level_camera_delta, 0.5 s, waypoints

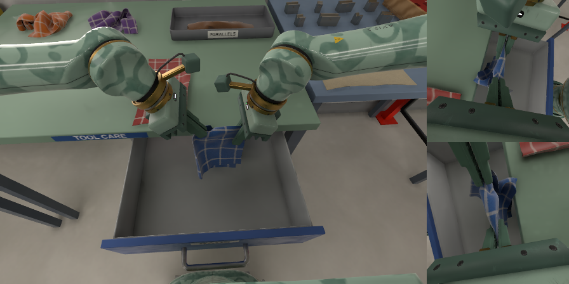R 56 393 275, -30 95 -2, -7 -1 100, 4. L -28 353 267, 55 83 4, 7 0 -100, 3. Base. Head -3 56. Camera 1270, 0 83 56, 100 0 0

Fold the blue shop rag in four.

R504544493500499500496 L503545494500500500497 B500500500
